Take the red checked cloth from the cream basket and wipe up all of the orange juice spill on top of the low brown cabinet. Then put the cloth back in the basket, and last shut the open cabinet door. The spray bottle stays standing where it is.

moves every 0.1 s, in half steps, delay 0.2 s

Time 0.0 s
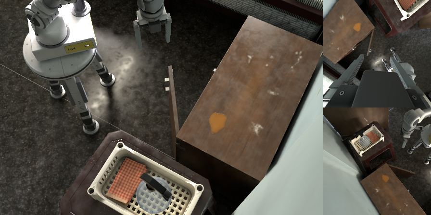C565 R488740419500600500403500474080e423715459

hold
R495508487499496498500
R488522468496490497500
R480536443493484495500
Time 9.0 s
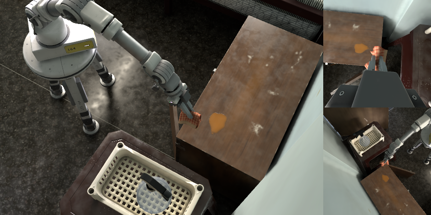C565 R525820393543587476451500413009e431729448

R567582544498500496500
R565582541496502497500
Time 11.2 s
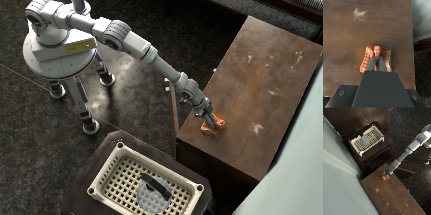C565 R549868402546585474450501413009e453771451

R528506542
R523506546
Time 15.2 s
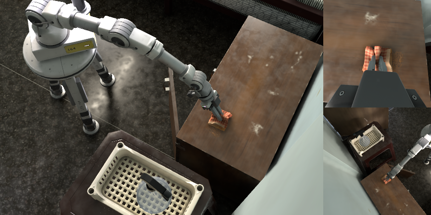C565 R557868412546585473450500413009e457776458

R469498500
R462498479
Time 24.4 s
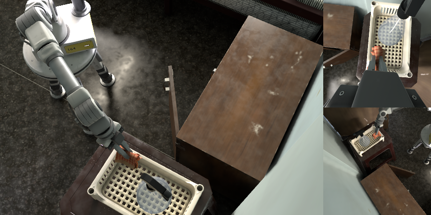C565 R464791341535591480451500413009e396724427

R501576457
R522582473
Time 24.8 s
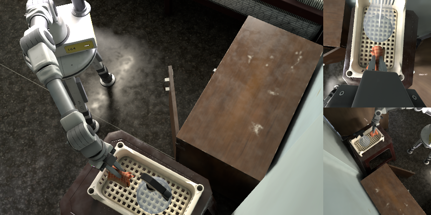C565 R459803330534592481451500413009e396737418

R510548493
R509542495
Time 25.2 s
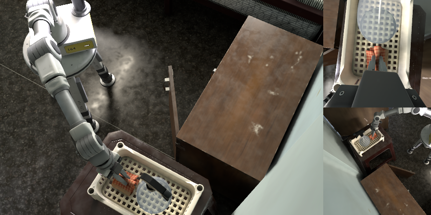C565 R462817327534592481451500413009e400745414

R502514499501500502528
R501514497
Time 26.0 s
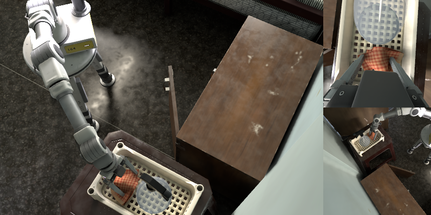C565 R464820327534592480451499413080e401748413

hold
hold
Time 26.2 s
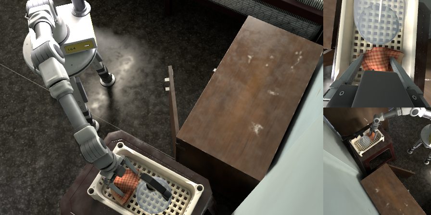C565 R464820327534592480451499413080e401748413

R493478504
R485452510
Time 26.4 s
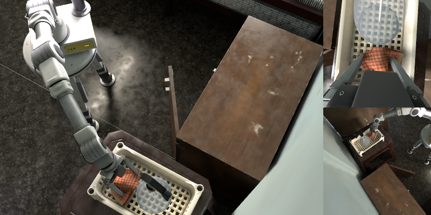C565 R464820327534592481451499413080e401748413

R476422514
R472408521
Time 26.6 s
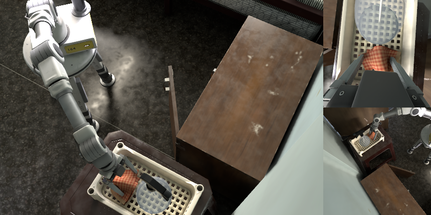C565 R462815327534592480451499413080e400745414

R473402536
R483416556502498499489
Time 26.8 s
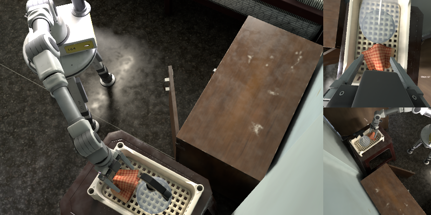C565 R459806330534592480451499413080e397738417

R502448580503494501500
R518482598501490502481
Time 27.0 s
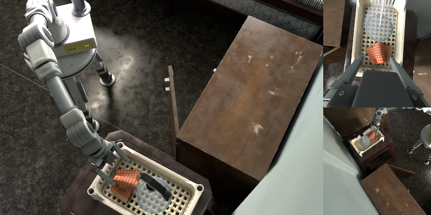C565 R457798333534592480451499413080e396734419

R532504607501488502500
R532510607501490502492
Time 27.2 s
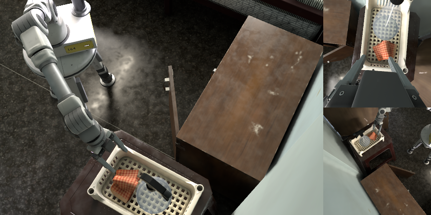C565 R458794343534592482453500412062e393725425

R534514608501490502500
R534512608501488502492
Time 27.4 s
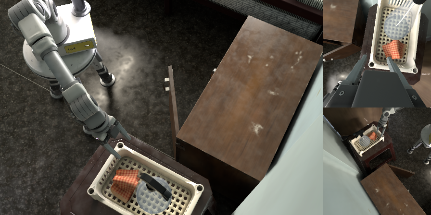C565 R462795357535592483458500409053e392716434

R534514608503488501500
R534516606503490501491
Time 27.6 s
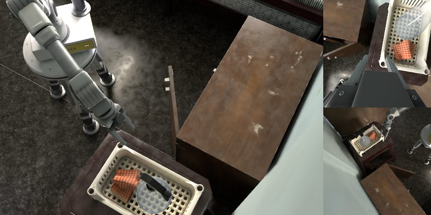C565 R466797368535592485462499408045e392711440

R534522606501490502500
R533526605501490502492
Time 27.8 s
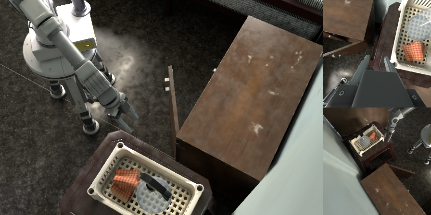C565 R469798377535593486464500407038e392709443

R529534602501490502500
R526542601501488502494
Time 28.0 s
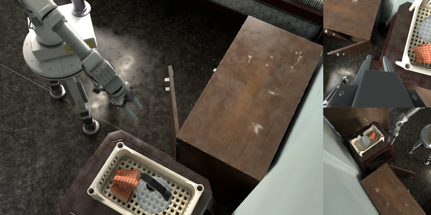C565 R472800388535593487468499405029e392707448

R525550599501488502500
R523556594501490502496
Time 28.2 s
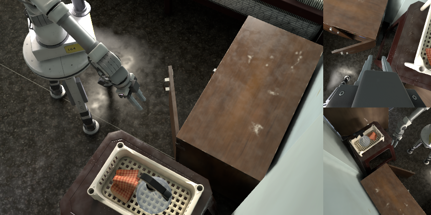C565 R475804399535593489471499404022e393705452

R519564591501492502500
R517570588503494501496
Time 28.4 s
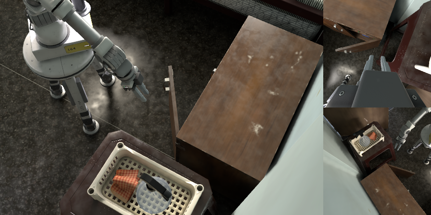C565 R478811412535593491476499403018e396704455

R514576580500494500500
R512582577500494500496
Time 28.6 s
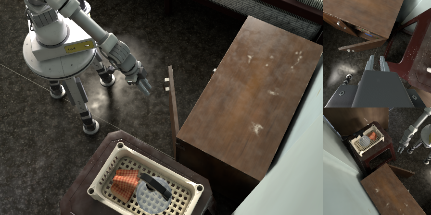C565 R480819421535594492478500402014e399704456

R510588573501492502500
R508590565501494502500
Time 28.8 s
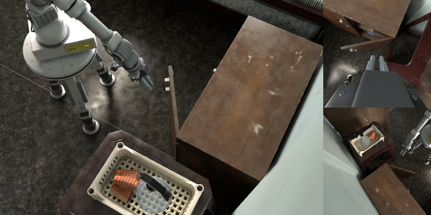C565 R481825428535593492480499402010e402705456

R507590566500494500500
R507588566500494500497
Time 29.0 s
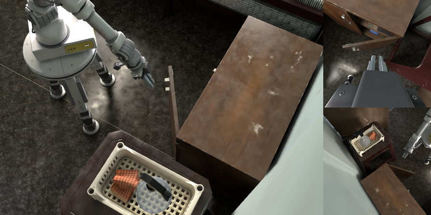C565 R482835435534594494483500401009e408708456

R508590565500494500500
R511592562501494502495
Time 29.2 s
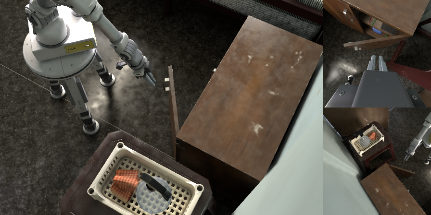C565 R483847444534594495485500401003e419713458

R515590553500494500500
R522590543500494500500
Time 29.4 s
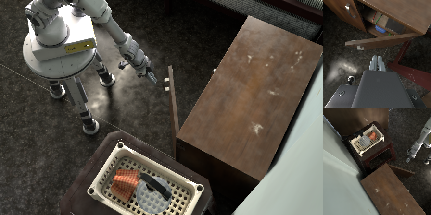C565 R484854449534594496487500401000e424716459

R529588530
R531582518500498500500
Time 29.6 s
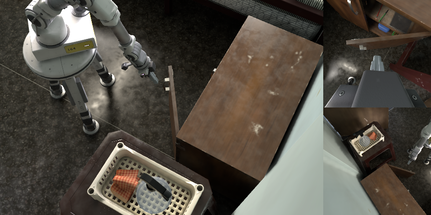C565 R486864455534594496489500401000e432722461

R530572512
R525554505
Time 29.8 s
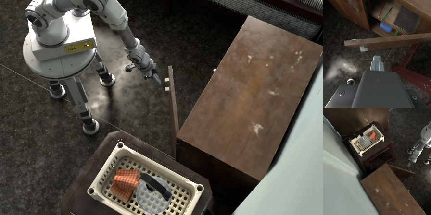C565 R490875458534594497491500400000e443734462

R514530502
R504510500
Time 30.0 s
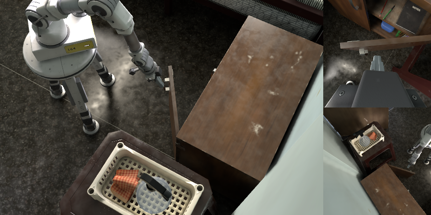C565 R493882459534594497491500400000e447740463

hold
R500500500
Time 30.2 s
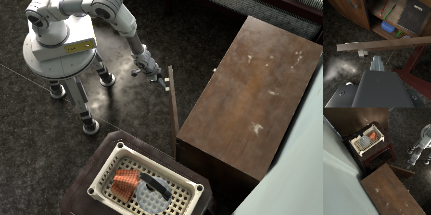C565 R493883458534594497491500400000e448741463

R503500501
R521500503
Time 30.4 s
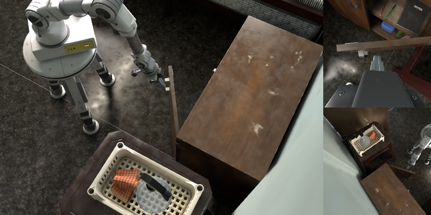C565 R493883458534594497491500400000e448741463

R542500503
R560498503500504500500
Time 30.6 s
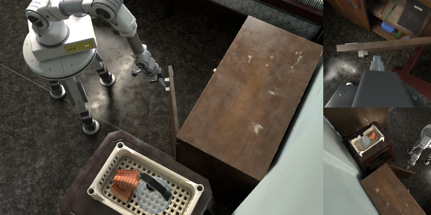C565 R495883459534594497491500400000e448741463

R566498502500508500500
R572498500500512500500
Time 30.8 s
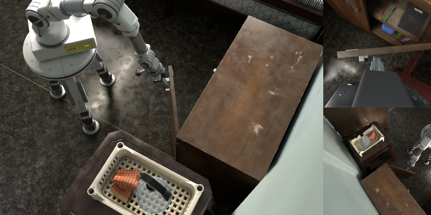C565 R501883459534594497490500401000e450743465

R568500497500512500500
R569500494500514500500
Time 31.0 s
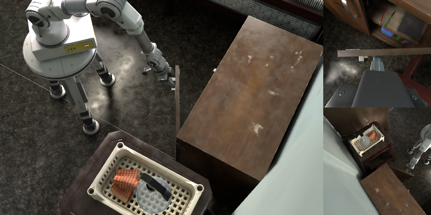C565 R507883459534594496487500401000e451744466

R567500491499514498500
R567500486499514498500
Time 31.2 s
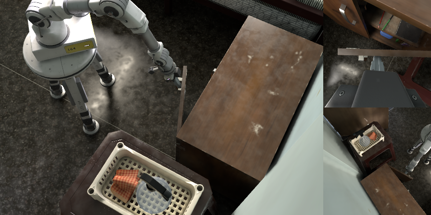C565 R514883459533594494482500402000e453746469

R566500485500514500500
R564500481500514500500
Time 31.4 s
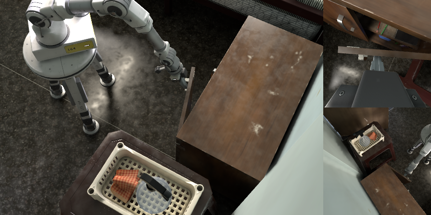C565 R521883458533594492477500403000e455750472

R559500479499514498500
R546500481499512498500
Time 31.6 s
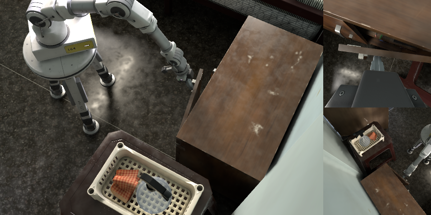C565 R530883456532594491471500404000e458756475

R532500488500508500500
R525500487500506500500
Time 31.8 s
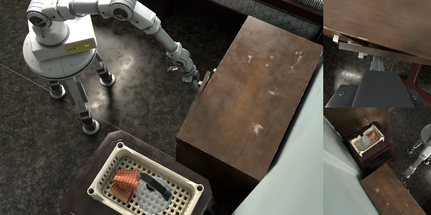C565 R535883453532594489466500406000e459760476

R523500488500504500500
R514498493
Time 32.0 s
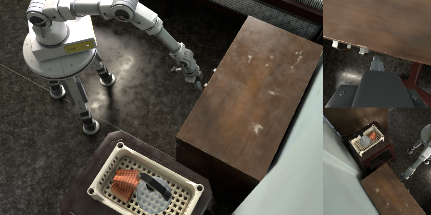C565 R538883452532594488464500407000e460762476

hold
R503500496499500498500
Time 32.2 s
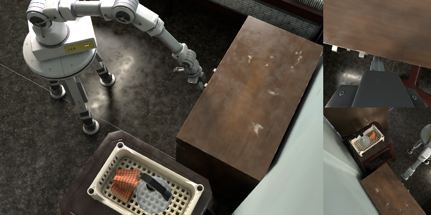C565 R539883452531594488464500407000e460763476

hold
R501498497
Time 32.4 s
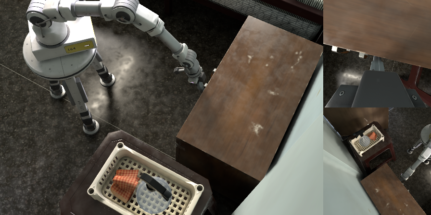C565 R539883452531594488463500407000e460763476

R489492505
R473482514499500498528
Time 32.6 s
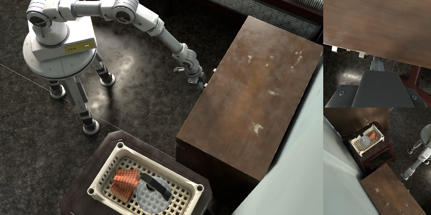C565 R539883452531594488463500407000e460763476

R456464524
R448446531500500500540
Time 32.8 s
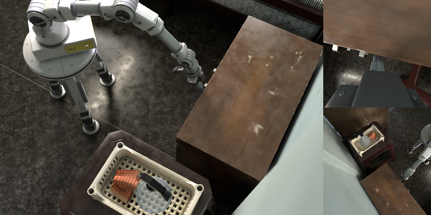C565 R537881453532594488463500407005e459760477

R446432532500500500540
R451432527501500502540
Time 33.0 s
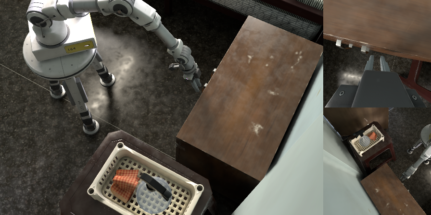C565 R533877455532594488463500407026e459756478

R462444522499500503532
R472460516
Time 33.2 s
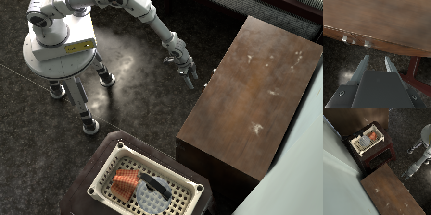C565 R526868459532594488463501407062e453742482

R485480510
hold
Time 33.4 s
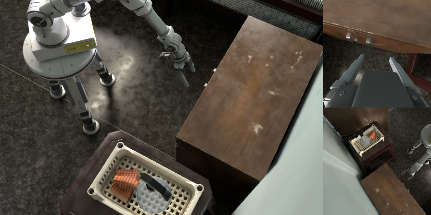C565 R523864460532594487463500407080e452739483

hold
hold
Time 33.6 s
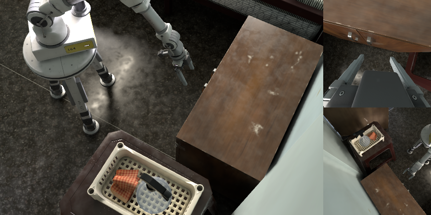C565 R522863461532594487463500407080e450736484

hold
hold
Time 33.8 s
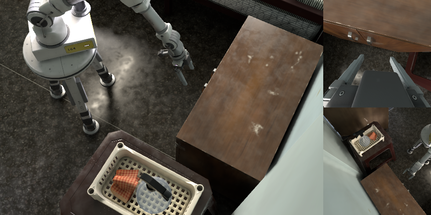C565 R522863461532594487463500407080e450737484

hold
hold
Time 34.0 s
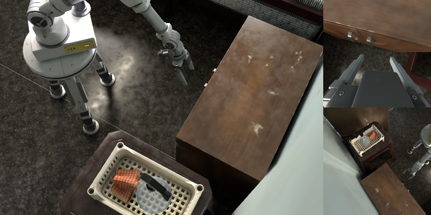C565 R522863461532594487463500407080e450737484

hold
hold
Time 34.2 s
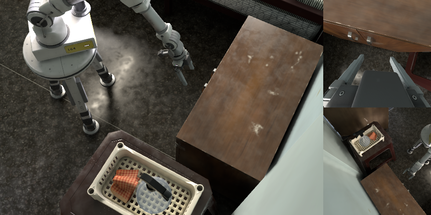C565 R522863461532594487463500407080e450737484

hold
hold
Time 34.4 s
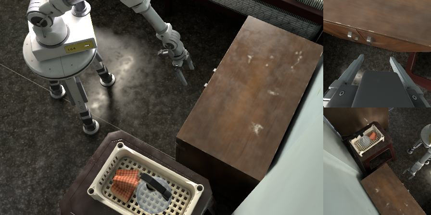C565 R522863461532594487463500407080e450737484

hold
hold
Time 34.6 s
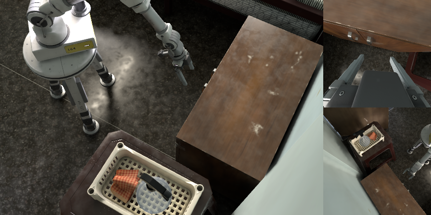C565 R522863461532594487463500407080e450737484

hold
hold
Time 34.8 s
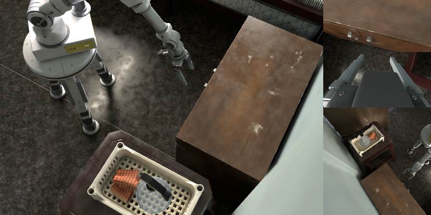C565 R522863461532594487463500407080e450737484

hold
